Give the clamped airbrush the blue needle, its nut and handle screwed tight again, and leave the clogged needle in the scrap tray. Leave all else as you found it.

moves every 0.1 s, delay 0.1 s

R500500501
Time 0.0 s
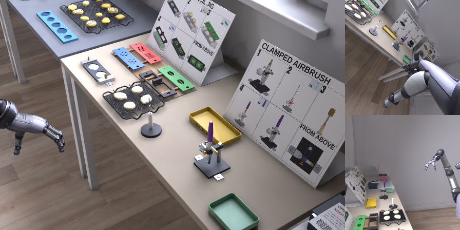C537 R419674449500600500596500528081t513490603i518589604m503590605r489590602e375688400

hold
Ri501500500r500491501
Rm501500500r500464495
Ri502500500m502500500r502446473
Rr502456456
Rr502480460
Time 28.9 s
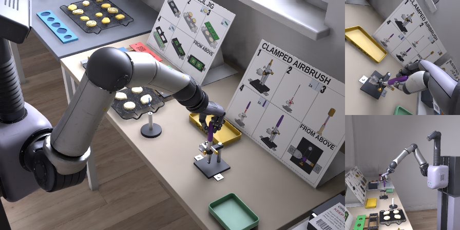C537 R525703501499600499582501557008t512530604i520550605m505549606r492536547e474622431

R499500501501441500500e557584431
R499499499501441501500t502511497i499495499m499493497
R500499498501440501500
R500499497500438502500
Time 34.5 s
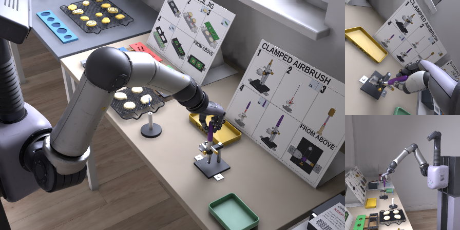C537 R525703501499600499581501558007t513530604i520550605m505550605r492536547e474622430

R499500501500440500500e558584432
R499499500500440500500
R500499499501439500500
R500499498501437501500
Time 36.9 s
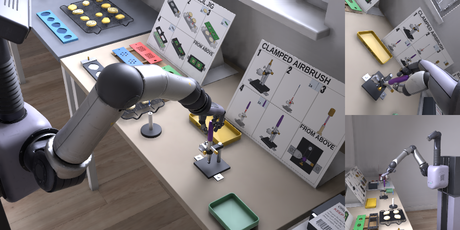C537 R525703501499600499591501541017t512525604i520554605m505554605r492534554e465616445

R500499502500569499500r500500501e474505568
R499499502500570499500
R498500502500570499500e500523551
R497500502500569500500
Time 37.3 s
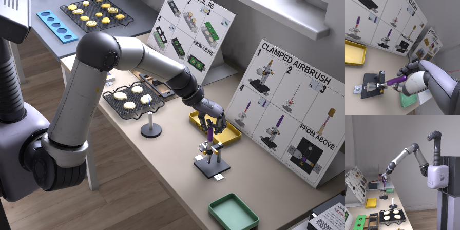C537 R526703501500600500592500461017t512524604i520554605m505554605r492534555e459620466

R498500501500569500500
R498500501500569501500e525537533
R498500501499569501500
R498500501499566501500t500504500i500496500m501495500
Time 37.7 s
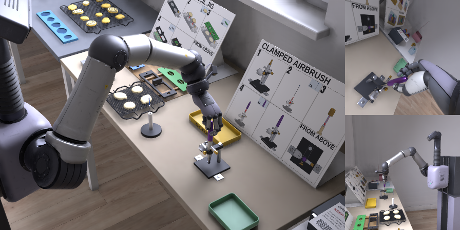C537 R526703502500600501533501406017t512524604i520554605m505554605r492534555e466631479

R499500500499552500500
R499500500499536500500t500504500i500496500m500495500
R498499499500520500500t500504500i500496500m500499499
Rt500499500i500496500m500500499
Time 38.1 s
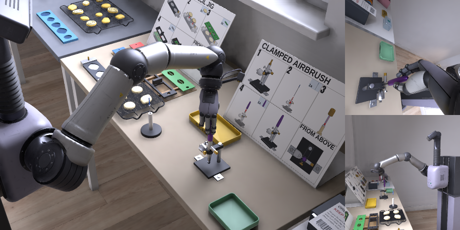C537 R526703502500600500475500403011t512527604i520550605m505550606r492534555e473641481

Rt500501500i499500500m500499500
Rt501506498i499499499m500496499r500500499
Rt501511497i499498499m499495499r500500497
Rt501507498i500498499m500497499
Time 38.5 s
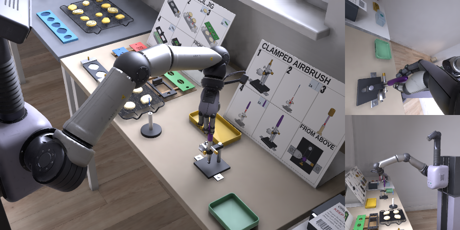C537 R526703502500600500470500405009t512527604i520549605m506549605r492534555e474641481

R499499500500490500500t501507498m500497499
R499499500500475500500t501508498i499497499r500500498
R499499500500458500500m500496498r500500498
R499499500500446499500r500500498
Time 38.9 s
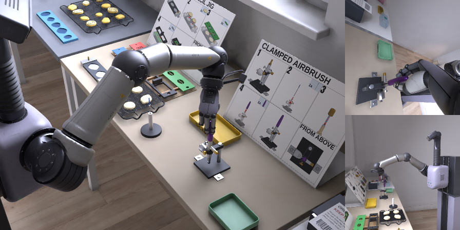C537 R526703502500600500487500401008t513528604i520550605m505549605r492534552e470637481

R499499499500438499500t500509497i499496499r500500498e468463484
R499499499500435500500t501510497m499495498r500500498
R499499500499433500500t501511496i500495498r500501498
R499499500500433500500t501512496r500501498e482468463
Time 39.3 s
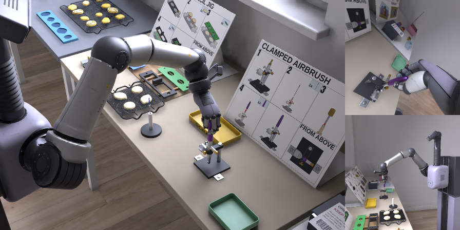C537 R526703502500600500556500417008t513528604i519549605m505548605r492534549e459625475

R498499500500433500500m500496498
R499499499500434500500t500512496i499496499r500501499e500476451
R499499500500434500500
R499499500501434500500
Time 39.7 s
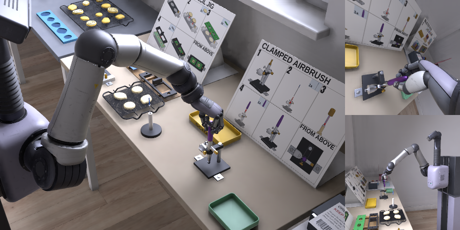C537 R525703501500600499598500482008t513529604i520549605m505548605r492535548e458616459

R499499500501435500500e538504424
R499499500501437500500
R499500500501438500500
R499500500500439500500
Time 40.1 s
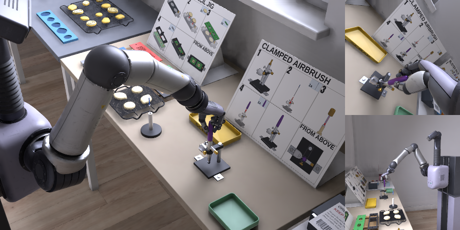C537 R525703502499600499583501556008t512529604i520549605m505549605r492535547e474621431

R500500500500439500500e559584429
R500499499501440500500
R501499498501440500500
R501499498501444500500
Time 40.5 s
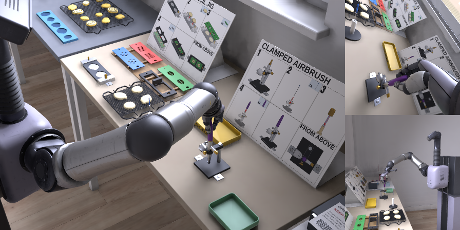C537 R525703502500600499525501597008t512529604i520549605m505549605r492535547e491647413

R500499499501450500500
R499497500501466500500
R499496501
R499496500
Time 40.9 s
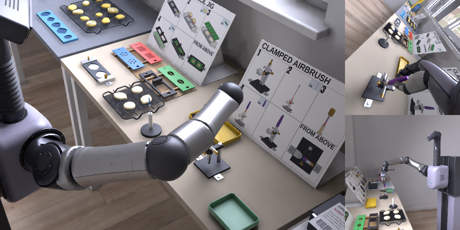C537 R526703501500600500473500596008t512529604i520549605m505549605r492535547e495653418

hold
Rt501509497i499495498m500494498r500501499
R499499500500500500500
hold
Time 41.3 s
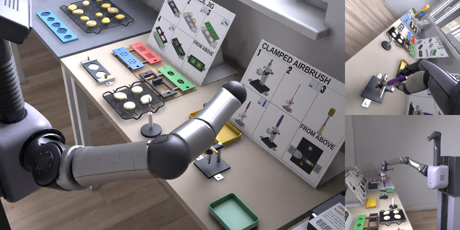C537 R526702501500600500471500596007t512530604i520549605m505549605r492536547e495653418

hold
R499490500
R499480501
R498471501
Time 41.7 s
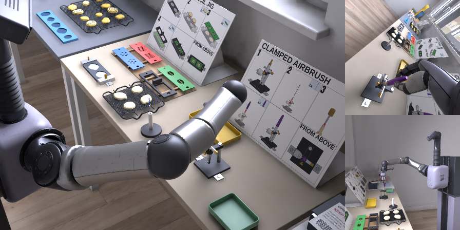C537 R526699501500600500471500596007t512529604i520549605m505549605r492536546e495652418

R498469500500502500500
R499471500500512500500
R500475498500523500500
R502484490500534500500e487492476
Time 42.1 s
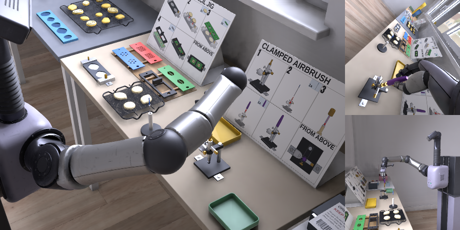C537 R526690501500600500482500598007t512529604i520549605m505549605r492536546e493648416

R504492482500541500500e484495469
R506499475500544500500e484502465
R507502472500546500500e487510467
R508503470500546500500e492520469
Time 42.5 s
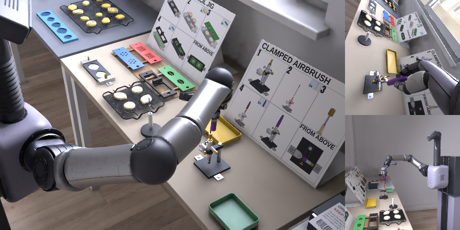C537 R528688493500600499532501595007t512529604i520549605m505549605r492536546e488648406

R509504470500546500500e497526475
R509504470500546499500e500529480
R510504470500547499500e502527487
R510504470500547499500e503524492
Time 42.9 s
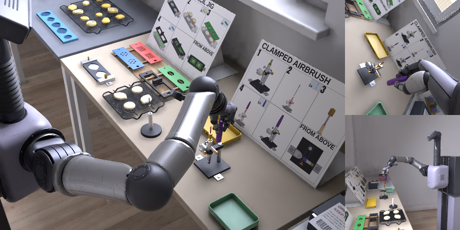C537 R531690483500600500576500564007t512529604i520549605m505549605r492536546e487657398

R510505469500547500500e504519497
R509507469500547500500e504513500
R509510469499547500500e504507502
R509516469499547500500e503500504
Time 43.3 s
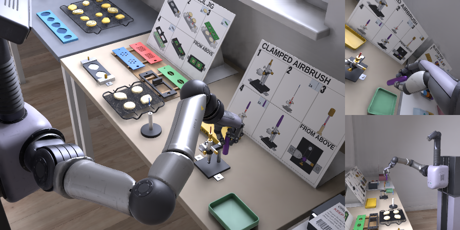C537 R535693472500600501599500514007t512529604i520549605m505549605r492536546e488663397

R509523470499546500500e504499506
R508536472499542500500
R506549477499535500500
R504558485499523500500
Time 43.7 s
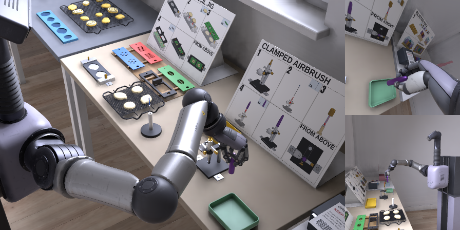C537 R538704462500600500594501465007t512529604i520549605m505549605r492536546e490663399

R501559492
R500549497
R499536500
R499521500
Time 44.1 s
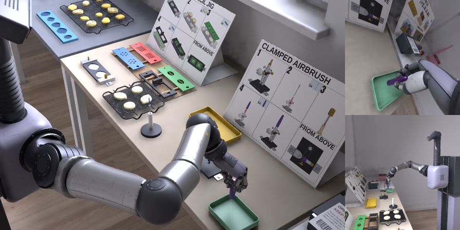C537 R538722460500600500590500455007t512529604i520549605m505549605r492536546e491666400

hold
hold
hold
R499499501
hold
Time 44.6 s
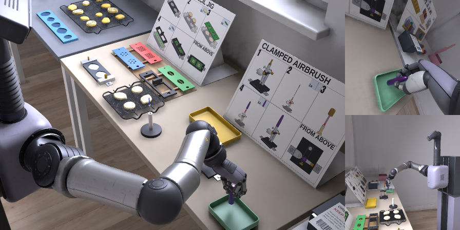C537 R538724460500600500590500456007t512529604i520549605m505549605r492536546e491666400

Rt502509497i499495498m500494497
hold
hold
R499501501498501499500
R498505502496500498500
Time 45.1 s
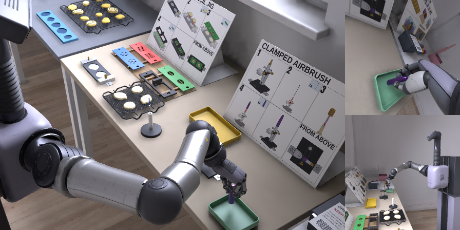C537 R538724460500600499590500455007t513529604i520549605m505548605r492536546e492666401

R498510502496500498500
R499514501497500499500
R499513501
R499510500
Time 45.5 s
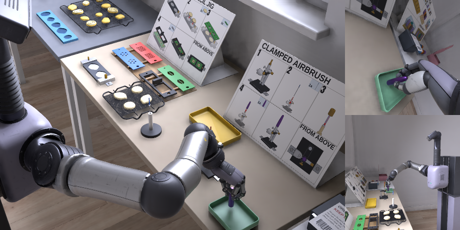C537 R538728461501600495589497455007t513529604i520549605m505548605r492536546e493665403

R499505500
Rt500507498i499496499m500496498
Rt500502499i500499499m500498499
Rt500499500i500501500m500501500
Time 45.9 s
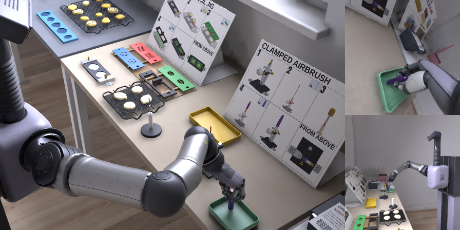C537 R538730460501600495589497455008t512529604i520549605m506549605r492536546e493665404

Rt500498500i500502500m500502500
Rt500497500i500504500m500504500
Rt500496500i500504500m500505500
Rt500494500i500506500m500508500r500499504
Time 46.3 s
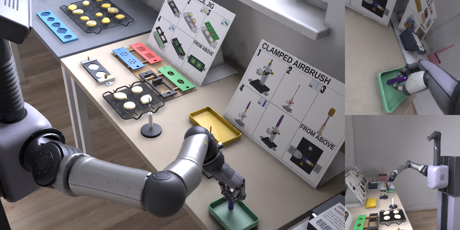C537 R538730460501600495589497455015t512525604i520553605m506552605r492536546e493665404

Ri500505500r500497505
Rr500498506
Rr500499505
Ri499501500r500500504
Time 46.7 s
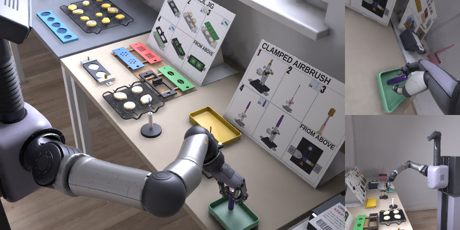C537 R538730460501600495589497455025t512521604i520557605m506559605r492534553e493665404

hold
hold
hold
R499487501500504500500
R499473501501508500500
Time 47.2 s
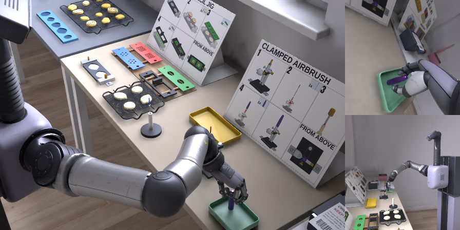C537 R538729460501600495589497454025t512521604i519558605m506559605r492534555e493665404

R500455501502513500500
R499443501502517500500
R498436505502521500500
R495435512502525500500t500502500i500498500m500498500
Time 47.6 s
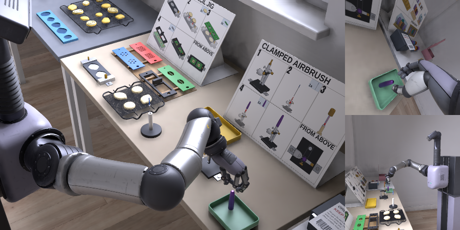C537 R538712461501600498579498439025t512521604i519558605m506559605r492534555e493659406

R491443527502530500500t501503500i500500501e500454545
R487453541501534501500t500502500i500499500m500498500e497446565
R484469554501536500500t501504499m500498499e492448581
R481482562500536500500t501509498i500496499m500495499r500500498e487459589
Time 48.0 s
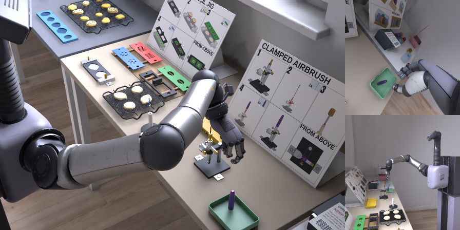C537 R535695472500600500550500413021t513523604i519557605m506556605r492534555e492642425

R480491566500535500500t500501500i501500500m500499500r500500501e483474592
R480496566500534500500t500504500i500498500m500498500r500500499e481489590
R481505559501531499500t499496502i500502501m500501501r500500501e482502580
R484514548501528499500t500503500i500498500m500498500r500500499e485512565
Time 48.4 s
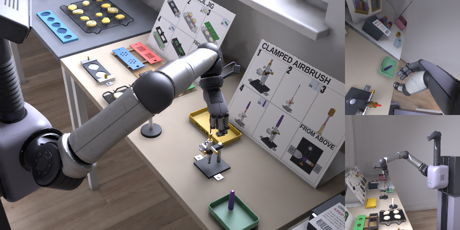C537 R528694494500600499511499401015t513527604i520556605m506554605r492534555e486636456

R490524530501521500500t500497501m500500501r500500501e489514546
R495530514501516500500t500503500i500497500m500496500e493513531
R498530504500511500500t500503500i500497500m500495500e494509520
R498526500500508500500t500504500i500497500m500495500e497508514
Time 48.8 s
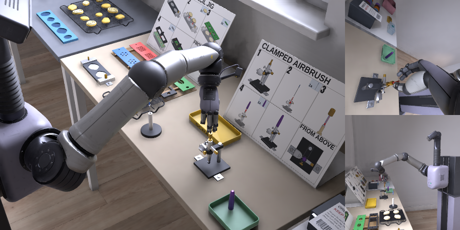C537 R526703502500600500489500401011t513528604i520553605m506551605r492534555e483640469

R499516500500505500500t500504500i500496500m500495500e497504510
R499508500t500503500i500496500m500495500e497502506
Rt500499500i500496500m499500500e497500504
Ri500496500m500500499
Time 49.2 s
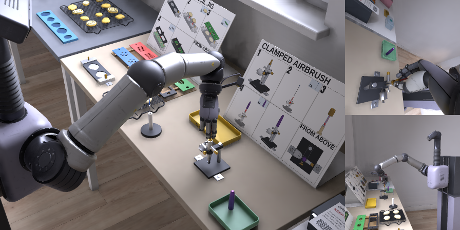C537 R526707502500600500484500401006t513530605i520549605m506548606r492534556e482641472

Ri500496500
Ri500496501
Ri500495500
Rt500505499i499499499m500498499
